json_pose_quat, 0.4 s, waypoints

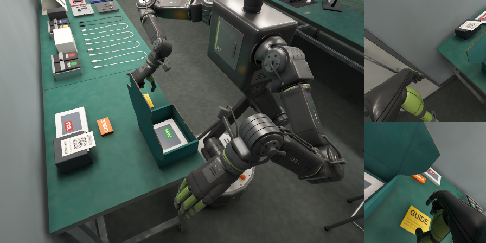R 411 -137 82, 1 0 -100, 100 -3 1, 42, tips 15 7 119, 15 86 119, 6 44 74, -10 40 66, -21 39 59. L 430 435 212, 0 0 -100, -100 0 0, 96, tips 15 12 123, 21 -106 124, 4 -106 125, -13 -107 122, -28 -104 102. Base. Camera 568 618 727, -28 -60 -75, -91 41 1
{"right": {"position": [0.411, -0.137, 0.082], "rotation": [0.004, 0.717, 0.697, 0.002], "gripper": 0.042, "thumb": [0.015, 0.007, 0.119], "index": [0.015, 0.086, 0.119], "middle": [0.006, 0.044, 0.074], "ring": [-0.010, 0.040, 0.066], "little": [-0.021, 0.039, 0.059]}, "left": {"position": [0.430, 0.435, 0.212], "rotation": [0.002, 0.707, -0.707, 0.000], "gripper": 0.096, "thumb": [0.015, 0.012, 0.123], "index": [0.021, -0.106, 0.124], "middle": [0.004, -0.106, 0.125], "ring": [-0.013, -0.107, 0.122], "little": [-0.028, -0.104, 0.102]}, "base": [0.000, 0.000, 0.000]}

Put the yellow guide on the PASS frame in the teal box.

{"right": {"position": [0.414, -0.160, 0.031], "gripper": 0.043, "thumb": [0.014, 0.008, 0.118], "ring": [-0.009, 0.040, 0.067]}, "left": {"position": [0.429, 0.435, 0.213], "rotation": [0.001, 0.707, -0.707, 0.000]}}
